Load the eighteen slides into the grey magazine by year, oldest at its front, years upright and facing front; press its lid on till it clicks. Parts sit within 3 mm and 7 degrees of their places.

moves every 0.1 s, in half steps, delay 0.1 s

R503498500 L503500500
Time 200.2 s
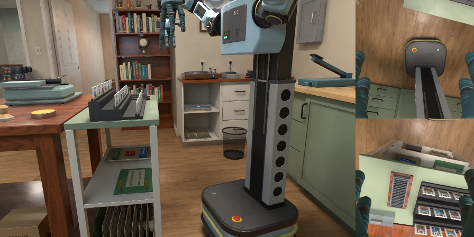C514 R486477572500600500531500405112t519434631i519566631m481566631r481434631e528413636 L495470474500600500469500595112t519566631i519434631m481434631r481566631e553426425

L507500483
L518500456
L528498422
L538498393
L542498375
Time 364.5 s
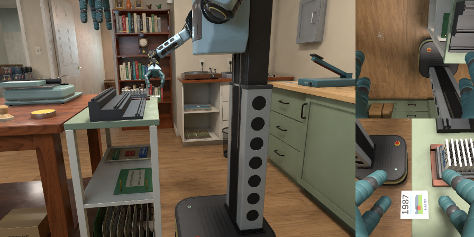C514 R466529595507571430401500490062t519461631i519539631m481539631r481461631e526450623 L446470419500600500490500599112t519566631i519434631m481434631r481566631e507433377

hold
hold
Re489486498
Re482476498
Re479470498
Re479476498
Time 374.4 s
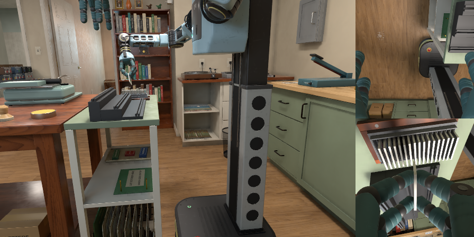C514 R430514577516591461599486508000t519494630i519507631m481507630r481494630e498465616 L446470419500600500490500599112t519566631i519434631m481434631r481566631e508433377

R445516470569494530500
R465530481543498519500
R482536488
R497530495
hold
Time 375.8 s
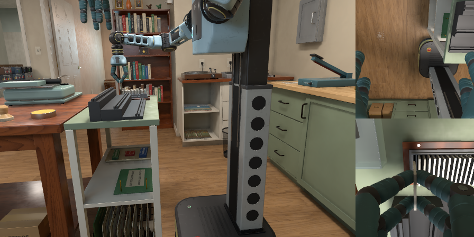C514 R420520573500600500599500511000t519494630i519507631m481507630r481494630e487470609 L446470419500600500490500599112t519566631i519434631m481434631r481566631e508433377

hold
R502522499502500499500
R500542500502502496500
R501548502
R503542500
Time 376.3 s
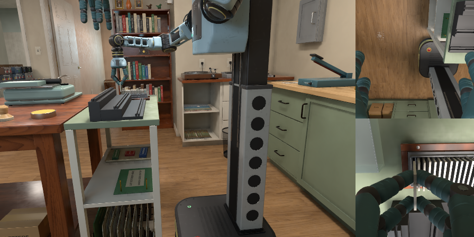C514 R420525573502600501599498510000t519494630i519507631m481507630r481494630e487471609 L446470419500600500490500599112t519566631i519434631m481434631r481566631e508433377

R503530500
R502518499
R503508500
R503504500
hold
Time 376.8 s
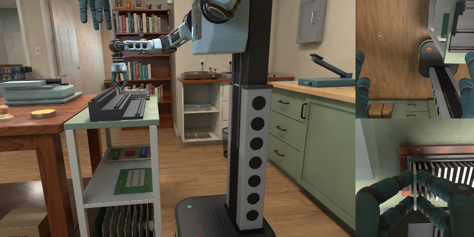C514 R420530573502600501600498510000t519494630i519507631m481507630r481494630e487473608 L446470419500600500490500599112t519566631i519434631m481434631r481566631e508433377

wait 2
Rt500516491i500473482m500474483r500526483
Rt500506498i500490496m500491496r500509496
Rt500499500i500501500m500501500r500499500
R501496502t500497500i500503500m500503500r500497500
R492476506t500495500i500505500m500505500r500495500
R477456516t500486500i500514500m500514500r500486500
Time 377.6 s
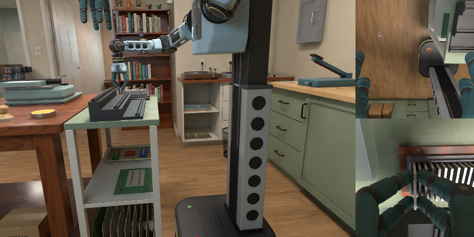C514 R420530573502600501600498510001t519492631i519509631m481509631r481492631e487473608 L446470419500600500490500599112t519566631i519434631m481434631r481566631e508433377

R449456538498500501500t500487500i500513500
R419474559500498503500t500491500i500509500m500509500
R400494573r500496500
R398508574501498504500
R422522557
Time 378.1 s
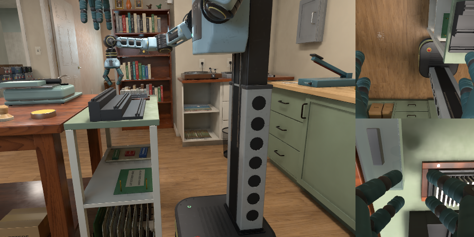C514 R407524583502600500599498510027t519478631i519522631m481522631r481478631e480472603 L446470419500600500490500599112t519566631i519434631m481434631r481566631e508433377

R450530537
R478522518
R493512507
hold
hold
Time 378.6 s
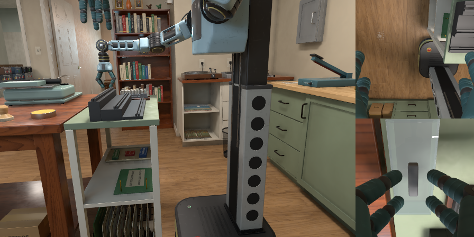C514 R395529590501600500599499511028t519478631i519522631m481522631r481478631e472471594 L446470419500600500490500599112t519566631i519434631m481434631r481566631e508433377

hold
hold
hold
R502514499t500504500i500495500m500496500r500504500
R502528499500502500500i500494500r500505500
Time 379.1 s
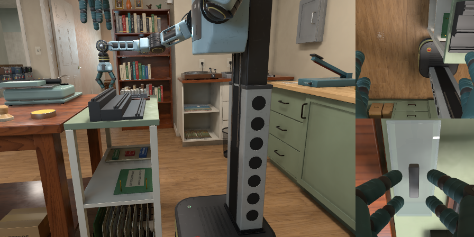C514 R395529591500600500599500511028t519478631i519522631m481522631r481478631e472471594 L446470419500600500490500599112t519566631i519434631m481434631r481566631e508433377

R502532499t500504500m500496500
R502524499t500504500i500494500m500496500r500505500
Rt500504500i500494500m500496500r500505500
Rt500504500i500494500m500496500r500505500
R503500500t500504500i500494499m500496500r500505500
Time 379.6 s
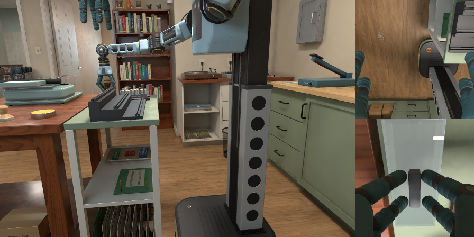C514 R395534591500600500600500510014t519484631i519515631m481516631r481485631e472473593 L446470419500600500490500599112t519566631i519434631m481434631r481566631e508433377

R503496500t500500501i500499499m500496500r500499500
R502472499t500499500m500496500r500500499
R503444500500502500500t500505498i500491497m500494498r500509497
R512424496500516500500t500515493i500477489m500481491r500524489
R524422493500536500500t500523488i500467480m500470482r500535480
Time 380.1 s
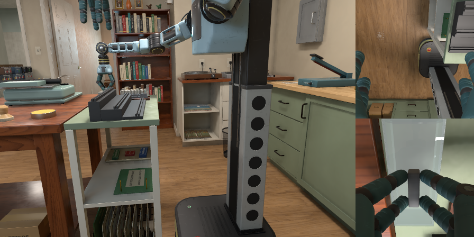C514 R395531591500600500600500510011t519485631i519513631m481512631r481485631e472472594 L446470419500600500490500599112t519566631i519434631m481434631r481566631e508433377

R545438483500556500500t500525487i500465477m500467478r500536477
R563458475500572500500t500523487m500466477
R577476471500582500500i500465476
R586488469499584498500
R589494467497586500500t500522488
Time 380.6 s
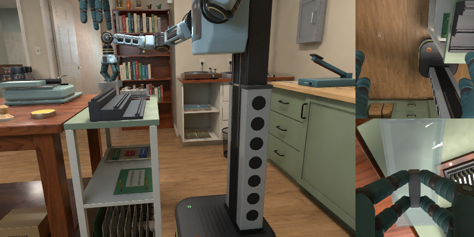C514 R404518587499600501595501468007t519488630i519511631m481512631r481488631e480470603 L446470419500600500490500599112t519566631i519434631m481434631r481566631e508433377

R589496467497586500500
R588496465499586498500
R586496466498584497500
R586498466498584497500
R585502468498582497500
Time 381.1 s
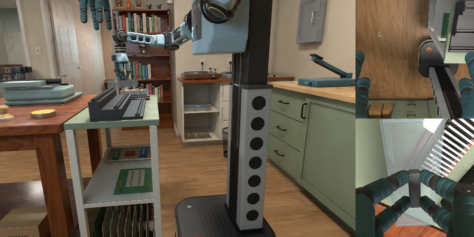C514 R423517580499600501555501417007t519488630i519511631m481512631r481488631e493468613 L446470419500600500490500599112t519566631i519434631m481434631r481566631e508433377

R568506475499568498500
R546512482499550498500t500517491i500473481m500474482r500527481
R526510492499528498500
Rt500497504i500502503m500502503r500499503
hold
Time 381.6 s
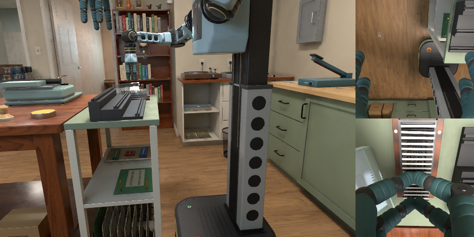C514 R436519575500600501512501401000t519494627i519504628m481505628r481495628e500464617 L446470419500600500490500599112t519566631i519434631m481434631r481566631e508433377

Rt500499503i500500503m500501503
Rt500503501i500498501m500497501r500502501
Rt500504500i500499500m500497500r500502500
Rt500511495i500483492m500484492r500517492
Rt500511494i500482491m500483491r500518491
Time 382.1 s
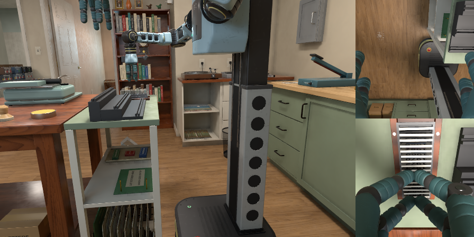C514 R437519575500600500511500401000t519493632i519506632m481507632r481493632e501464617 L446470419500600500490500599112t519566631i519434631m481434631r481566631e508433377

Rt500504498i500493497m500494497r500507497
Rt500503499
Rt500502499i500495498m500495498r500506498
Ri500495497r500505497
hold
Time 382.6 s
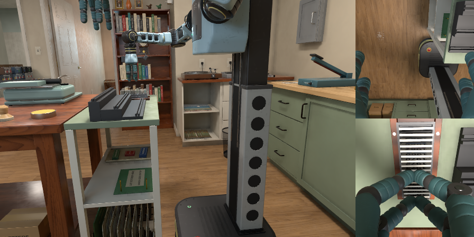C514 R437519575500600500511500401000t519493631i519505631m481507631r481495631e500464617 L446470419500600500490500599112t519566631i519434631m481434631r481566631e508433377

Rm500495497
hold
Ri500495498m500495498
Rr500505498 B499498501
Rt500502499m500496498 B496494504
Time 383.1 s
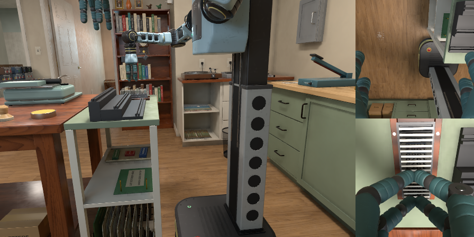C514 R437519575500600500511500401000t519493631i519506631m481507631r481494631e500464617 L446470419500600500490500599112t519566631i519434631m481434631r481566631e508433377

B492488509
Ri500495498 B489482514
B485476518
B482471521
Ri500496498r500504498 B479466525
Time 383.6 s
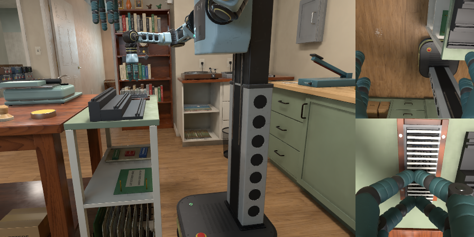C514 R438519578500600501515501401000t519493631i519506631m481507631r481494631e500464624 L453470423500600500486500599112t519566631i519434631m481434631r481566631e517433384

B476461529
B473456532
B471452535
Rt500502499 B470449537
B468446540
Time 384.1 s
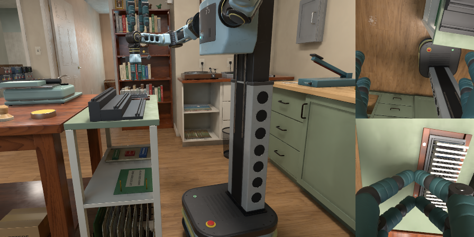C514 R440519589500600501526501403000t519493631i519506631m481507631r481494631e496464641 L473470437500600500475500597112t519566631i519434631m481434631r481566631e540433405

Rm500496498 B466443542
B465441543
B465439544
B464439544
B464439545
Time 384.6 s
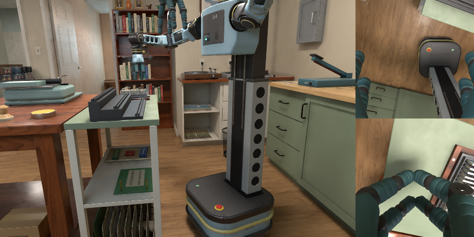C514 R440519605500600501541501409000t519493631i519506631m481507630r481494631e487464665 L498470460500600500459500591112t519566631i519434631m481434631r481566631e569433439

Rm500497498 B464439544
B465440544
B466442542
Rt500501499r500503498 B467444541
Rm500496499 B468447539
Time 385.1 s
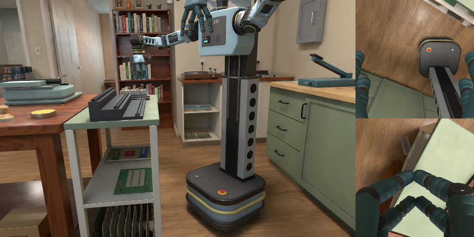C514 R438519621500600501556500417000t519493631i519506631m481508630r481495631e474464688 L519469488500600500444500583112t519566631i519434631m481434631r481566631e593433480

B470451536
Rt500502499 B473455533
B475459530
B478463527
B481468523
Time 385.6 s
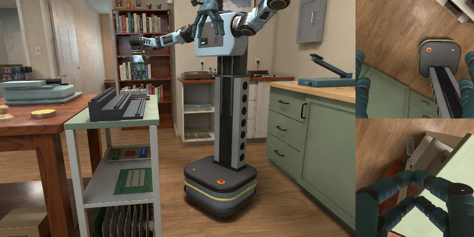C514 R434519634500600500567500426000t519492630i519505631m481507630r481494630e461464705 L533469513500600500434500575112t519566631i519434631m481434631r481566631e607433514

B484474519
B487480515
B490486511
B494491507
hold
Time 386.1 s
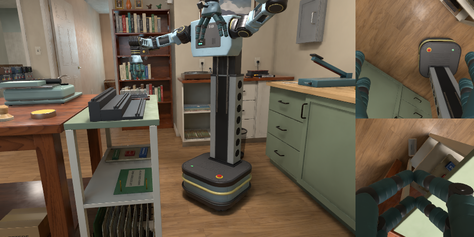C514 R432519640500600500572500430000t519492630i519505631m481507630r481494630e454464713 L538469526500600500429500570112t519566631i519434631m481434631r481566631e612433533

hold
hold
hold
hold
hold
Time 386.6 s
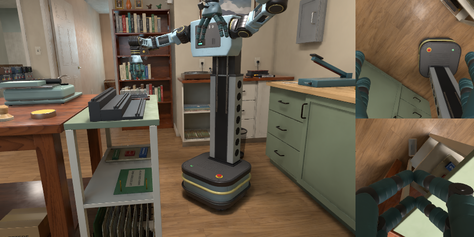C514 R432519640500600501572500431000t519492630i519505631m481507630r481494630e453464714 L539470526500600500428500570112t519566631i519434631m481434631r481566631e613433534

hold
Ri500497498
hold
hold
R502502503
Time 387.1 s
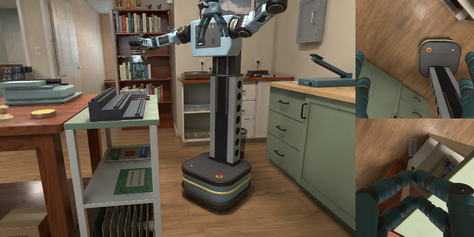C514 R432519640500600501572500431000t519492630i519505630m481507630r481494630e453464714 L539470526500600500428500570112t519566631i519434631m481434631r481566631e613433534

R503514515500500507500t500496501i500502500m500503500r500498500
R503532529502500513500t500478504i500522504m500522504r500478504
R503556547502498520500t500460502i500540502m500541502r500459502
R502576559502498528500t500466501i500543500m500542500r500457500
R506590564503498532500t500475497m500529497
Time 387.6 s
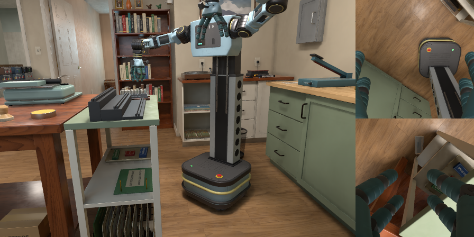C514 R431526646491600502572508431049t519465634i519530634m481532634r481469634e455461717 L539470526500600500428500570112t519566631i519434631m481434631r481566631e613433534

R506596561504498534500m500514497r500485497
R506600554504498534500t500495498i500506498m500505498r500495498
R506602547503498532500i500502499r500499499
R508592536502498528500m500499500
R508574529502498523500t500501500
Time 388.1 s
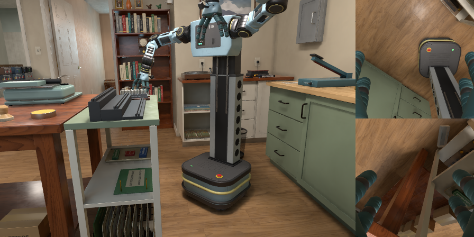C514 R432548658467594504568527432087t519448631i519552631m481552631r481448631e459459723 L539470526500600500428500570112t519566631i519434631m481434631r481566631e613433534

R507546517501498516500i500499500
Rr500501500
hold
hold
hold
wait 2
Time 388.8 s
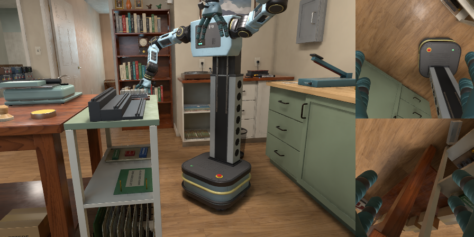C514 R432556661458591504566534433086t519449631i519551631m481551631r481449631e459464722 L539470527500600500428500570112t519566631i519434631m481434631r481566631e613433534

R500498500
hold
hold
R500500500
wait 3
R503502500 L503502500
R503508500e499510498 L503508500e497510500
R501516502e499518498 L501516502e497518500
R501524502e500526500 L501524502e497526500
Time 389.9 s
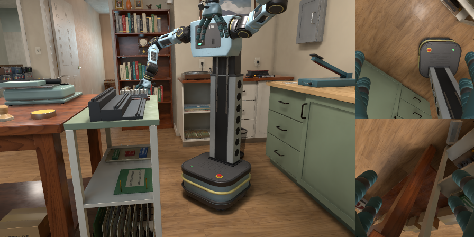C514 R432557661458591504566534433086t519449631i519551631m481551631r481449631e459464722 L539471526500600500428500570112t519566631i519434631m481434631r481566631e613433534

R500530500e500534500 L501532502e498532501
R501538502e500542500 L503540500e500540500
R503546500e500548500 L503546500e500548500
R503552500e499554498 L503552500e499552498
R503560500e500560497 L501560502e499556498
